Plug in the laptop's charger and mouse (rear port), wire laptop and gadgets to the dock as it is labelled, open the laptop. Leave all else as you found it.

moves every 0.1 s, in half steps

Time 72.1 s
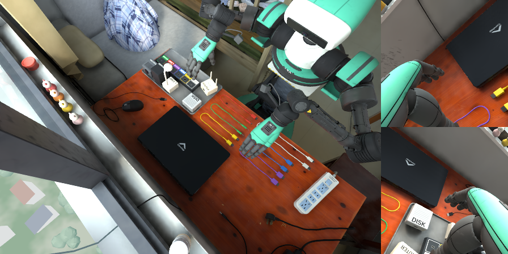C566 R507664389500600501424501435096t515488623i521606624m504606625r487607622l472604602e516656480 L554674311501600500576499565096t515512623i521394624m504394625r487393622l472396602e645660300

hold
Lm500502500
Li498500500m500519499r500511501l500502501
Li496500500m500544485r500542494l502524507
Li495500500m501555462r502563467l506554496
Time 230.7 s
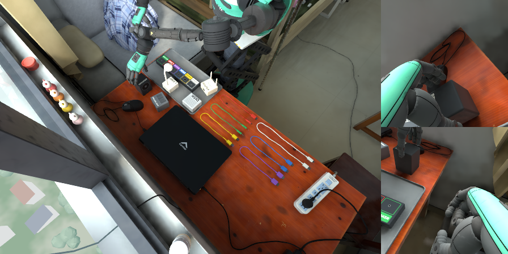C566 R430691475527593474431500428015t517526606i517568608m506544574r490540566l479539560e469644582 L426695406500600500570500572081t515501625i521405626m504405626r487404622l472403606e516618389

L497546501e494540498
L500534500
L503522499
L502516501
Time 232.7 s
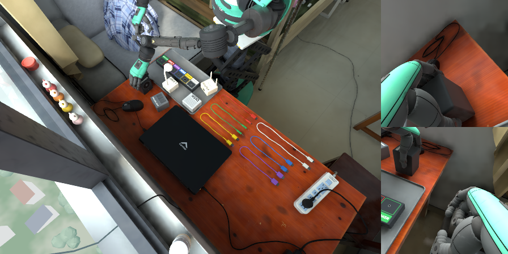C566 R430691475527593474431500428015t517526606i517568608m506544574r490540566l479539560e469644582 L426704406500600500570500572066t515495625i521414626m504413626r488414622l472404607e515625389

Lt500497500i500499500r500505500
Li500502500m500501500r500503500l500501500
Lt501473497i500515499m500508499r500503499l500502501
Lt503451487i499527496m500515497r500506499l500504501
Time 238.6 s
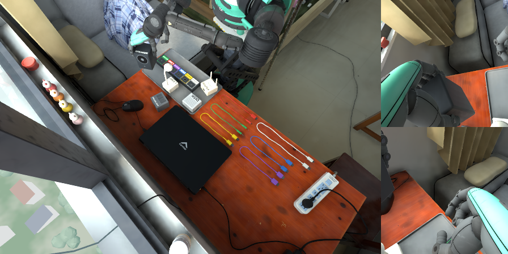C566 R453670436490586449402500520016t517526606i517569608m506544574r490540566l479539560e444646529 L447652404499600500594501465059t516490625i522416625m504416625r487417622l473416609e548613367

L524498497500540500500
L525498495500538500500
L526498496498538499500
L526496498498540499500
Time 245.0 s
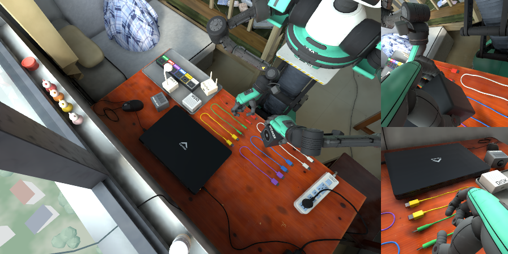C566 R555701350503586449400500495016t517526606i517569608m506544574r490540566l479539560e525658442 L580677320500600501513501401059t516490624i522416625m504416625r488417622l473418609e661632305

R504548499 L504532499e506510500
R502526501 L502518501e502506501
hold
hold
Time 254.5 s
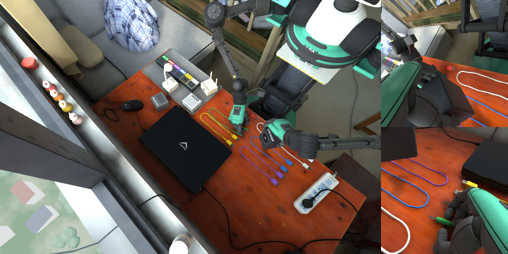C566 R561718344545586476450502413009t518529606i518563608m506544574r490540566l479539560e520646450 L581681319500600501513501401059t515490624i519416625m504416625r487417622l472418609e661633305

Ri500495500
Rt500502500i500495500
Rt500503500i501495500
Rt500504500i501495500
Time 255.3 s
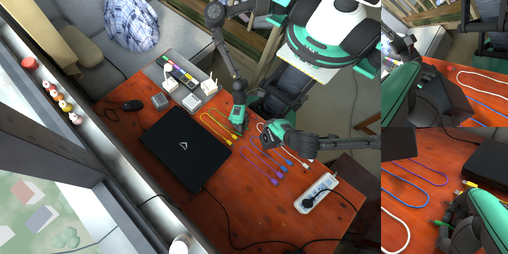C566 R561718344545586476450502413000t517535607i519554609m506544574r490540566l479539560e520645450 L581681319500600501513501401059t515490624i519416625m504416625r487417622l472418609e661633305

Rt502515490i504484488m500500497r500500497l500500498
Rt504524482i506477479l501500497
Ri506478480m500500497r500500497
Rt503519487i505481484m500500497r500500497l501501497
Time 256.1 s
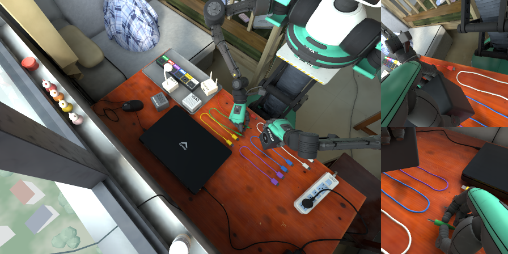C566 R561713343546586477452502412000t518536606i519553608m506544567r490540559l479540554e519643450 L581681319500600501513501401059t515490624i521416625m504416625r487417622l472418609e661633305

R485430460499474502500m500500497r500501497l500501498e496410453
R481434448501470503500t502515491i504484488m500500497l500501498e504410440 Lr500510498l501502500
R477446447501470504500t502518489i504482485e508446446 L500498500
R479454445499470502500t502516491i504484487m500501498r500501499l500501499e507498463
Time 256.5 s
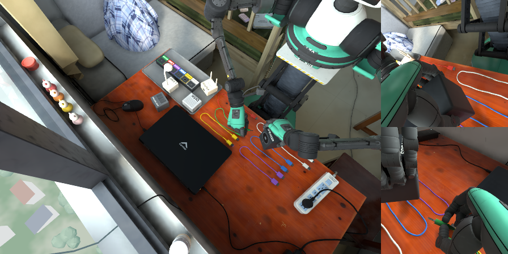C566 R557701332547587487472501404000t518536606i519553608m506544564r490541557l478541552e520627440 L581682319499600501513501401059t515490624i521416625m504416625r487417621l473418609e661633305

R483462448499468502500t501512493i503486490m500501498l500501499e507538464
R486460445499464502500r500501499e514544456
R491468447499462502500r499502499e520538441
R494472446499464504500t501514493i503485489
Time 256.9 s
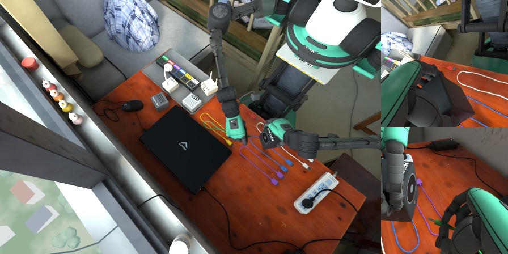C566 R554694321548588500497501400000t518536606i519553608m506545562r490542556l478542551e523635430 L580681320499600501513501401059t515490624i521416625m504416625r487417621l473417609e661633305

R498482447499464504500t502517490i504482486m500500501
R501484450499466504500t503520487i505480483
R502488461499474502500t503522485i505478480 Lm500518496l499503501
R501492475499484502500t504525482i507476477
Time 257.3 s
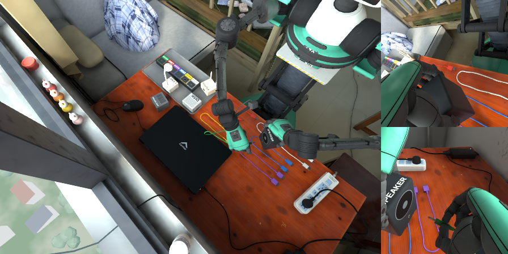C566 R554691312546588509518501402000t518536606i519553608m506545563r490543556l478542551e531639415 L580682319500600501513501401059t515490624i521416625m504416625r487417621l473417609e661633305

R501496490499492502500
Rt503522485i506479481m500500499r500501499
Rt502518489i505482485m500501498r500501498l500501499 Lt504442476r501510499l501502500
Rt501513492i504485488
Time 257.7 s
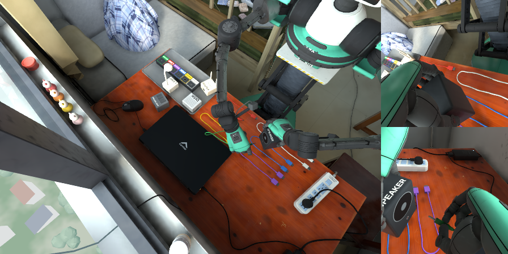C566 R554691311545589511521501402000t518536606i519553608m506546561r490544555l478542550e533639412 L580681320500600501513501401059t515490624i521416625m504416625r487417621l472418609e661633305

Rt500512493i503487489r500500499
Rm500500501r500500501
hold
hold
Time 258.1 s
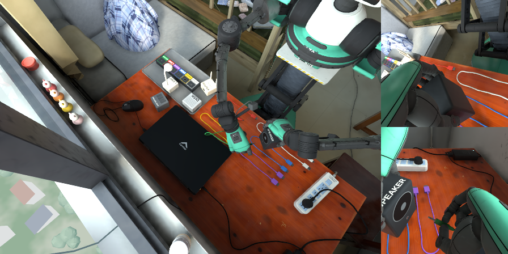C566 R554691311545589511521501402000t517536606i519553608m506546562r490544555l478543550e533639412 L580681319500600501513501401059t515490624i521416625m504416625r487417621l473417609e661633305

hold
Ri503487490m500499500l501499501
hold
hold
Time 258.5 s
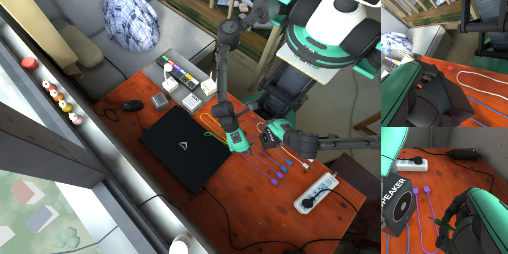C566 R554691311545589511521501402000t517536606i519553608m506545562r490544556l478542550e533639412 L580681319500600501513501401059t515490624i521416625m504416625r487417621l473417609e661633305

hold
hold
hold
hold
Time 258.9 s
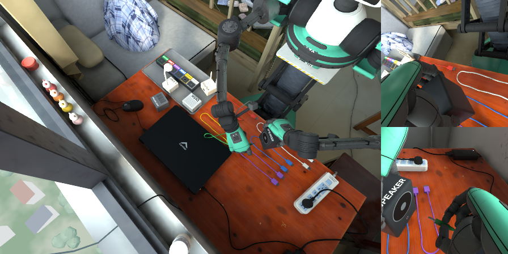C566 R554691311545589511521501402000t517536606i519553608m506545562r490544556l478542551e533639412 L580681319500600501513501401059t515490624i521416625m504416625r487417621l473417609e661633305

hold
hold
hold
hold
R507502504498500508500
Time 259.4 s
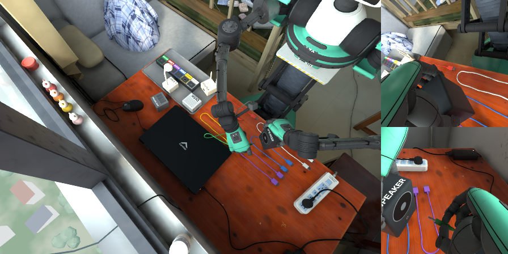C566 R554691311545589511521501402000t517536606i519553608m506545562r490544556l478542551e533639412 L580681319500600501513501401059t515490624i521416625m504416625r487417621l473417609e661633305

R517506507497500518500
R526508512494500525500
R531508514493500529500
R532506512493500521500
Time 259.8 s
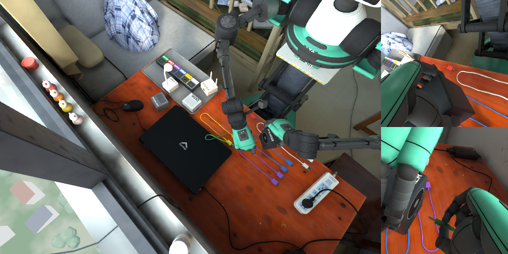C566 R557693313533594508521501402000t517536606i519553608m506545562r490544556l478542551e530635416 L580681319500600501513501401059t515490624i521416625m504416625r487417621l473417609e661633305

R529502509496498511500e494476505
R515502505t501512494i503486490
R506500502499500502500
hold
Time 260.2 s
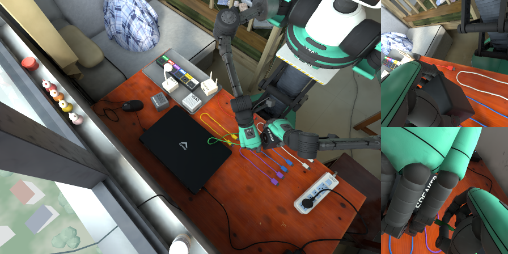C566 R562694314525597505522500402000t517535606i519553608m506545562r490544556l478542551e529632417 L581682320500600501513501401059t515490624i521416625m504416625r487417621l473417609e661634305

hold
hold
Lt505442476
hold
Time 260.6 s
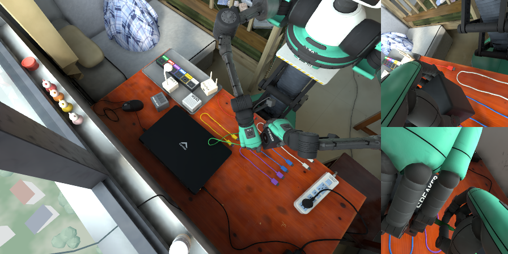C566 R562693314525597505521500402000t517535606i519553608m506545562r490544556l478542551e529632417 L580681320500600501513501401059t515490624i521416625m504416625r487417621l473417609e661634305

hold
hold
hold
hold
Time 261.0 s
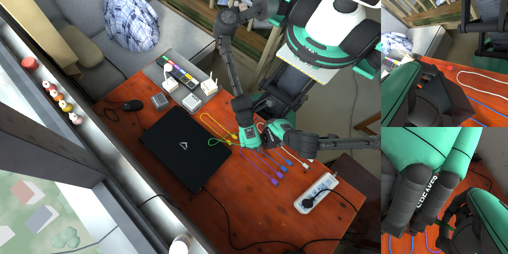C566 R562693314525597505521500402000t517535606i519553608m506545562r490544556l478542551e529632417 L580681319500600501513501401059t516490624i521416625m504416625r487417622l473418609e661634305

hold
hold
hold
hold
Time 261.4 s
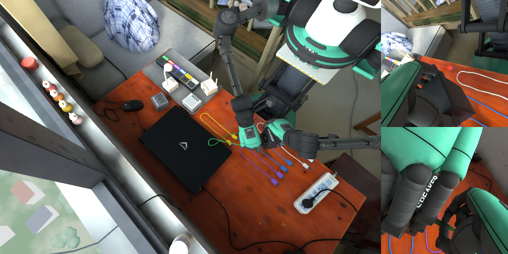C566 R562693314525597505521500402000t517535606i519553608m506545562r490544556l478542551e529632417 L580681319500600501513501401059t516490624i521416625m504416625r487417622l473418609e661634305

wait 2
R502500501501500498500
R504500501500498494500
R504500501500498494500
R504500501
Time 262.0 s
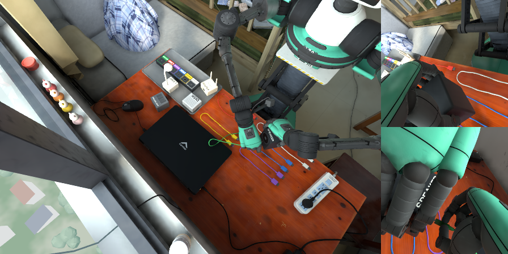C566 R562694314528596506522499403000t517535606i519553608m506545562r490544556l478542551e529633417 L580682319500600501513501401059t516490624i521416625m504416625r487417622l473418609e661634305

R504498501
R506498502
R506498502
R506498502
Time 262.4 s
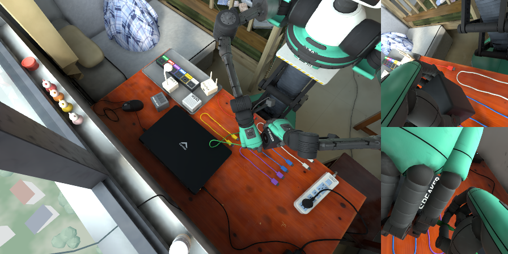C566 R563694315528596506522499403000t517535606i519553608m506545562r490544556l478542551e529633417 L580681320500600501513501401059t516490624i521416625m504416625r487417622l473418609e661634305

R506498502
R508498502
R510496503i503486489m500500501
R510496503t502516491i504483486 Lt502442477i499536491
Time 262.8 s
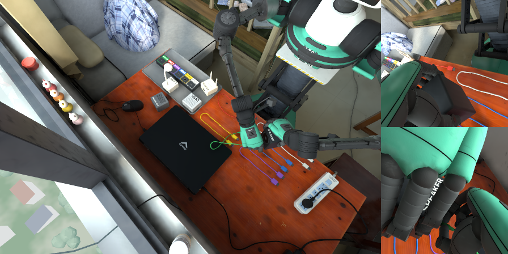C566 R564693315528596505522499402000t517535606i519553608m506545562r490544556l478542551e529633417 L581681320500600501513501401059t517490624i521416625m504416625r488418622l473418609e661634305

R510498503t503519489i505481483 L500498500499500502500
R510498501t504522486i506478480
R510498501t504524483i506476477
Rt505527481i507475474
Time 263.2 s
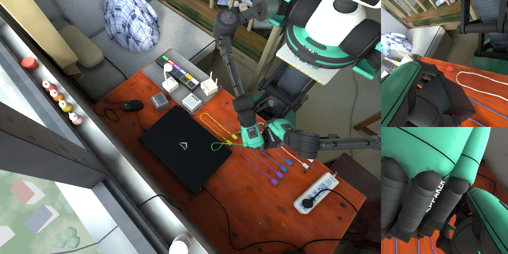C566 R565693315528596505522499402000t517536606i519553608m506545563r490544556l478542551e529633417 L581681320500600501513501401059t517490624i521416625m504416625r488418622l473418609e662634305

Rt505527480
R500498500500500500500i507474474 L500496500500500500500
hold
L499498502
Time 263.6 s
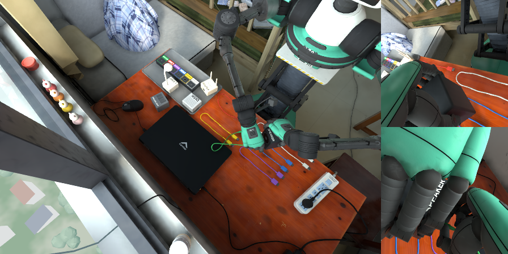C566 R565693315528596506522499402000t517537606i519553608m506545563r490544556l478542551e529633417 L581681320500600501513501401059t517490624i521416625m504416625r487418622l473418609e662634305

hold
hold
hold
hold
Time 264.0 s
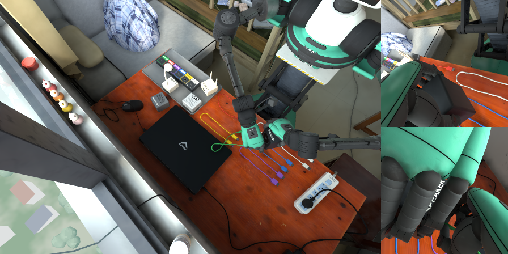C566 R565693315528596506522499402000t517537606i519553608m506545563r490544556l478542551e529633417 L581681320500600501513501401059t517490624i521416625m504417625r487418622l473418609e662634305

hold
Lt501442477l502502500
hold
hold
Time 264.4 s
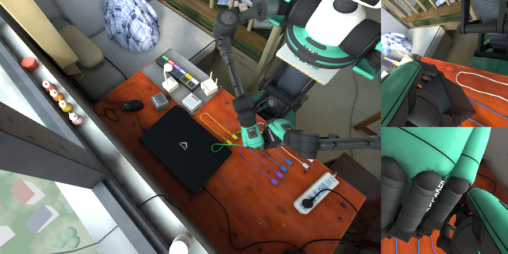C566 R565693315528596506522499402000t517537606i519553608m506545563r490544556l478542551e529633417 L581681320500600501513501401059t517490624i521416625m504417625r487418622l474418609e662634305

hold
hold
hold
hold
